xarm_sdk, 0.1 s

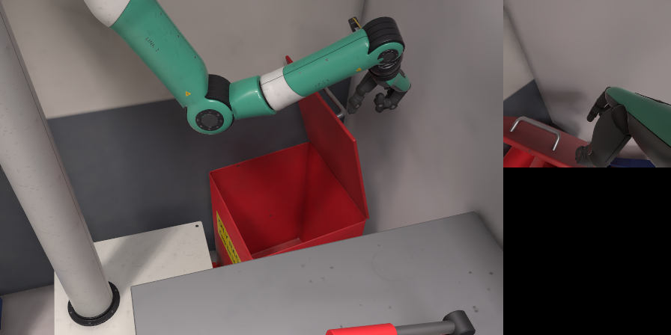R 649 -39 953, -29 22 -93, 96 12 -27, 38, tips 21 17 153, 22 98 155, 9 54 93. Camera 140 -901 1765, 17 66 -73, 97 -25 0
arm.set_servo_cartesian([649.4, -38.7, 952.8, -164.1, -14.1, 93.3])
arm.set_gripper_position(273)
arm.move_thumb(21.3, 17.5, 153.2)
arm.move_index(21.6, 97.9, 154.6)
arm.move_middle(8.8, 54.2, 93.3)

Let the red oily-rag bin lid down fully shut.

arm.set_servo_cartesian([662.4, -42.7, 949.5, -164.2, -14.4, 93.3])
arm.set_gripper_position(276)
arm.move_thumb(21.1, 17.3, 153.2)
arm.move_index(20.9, 98.3, 154.5)
arm.move_middle(8.8, 54.2, 93.4)
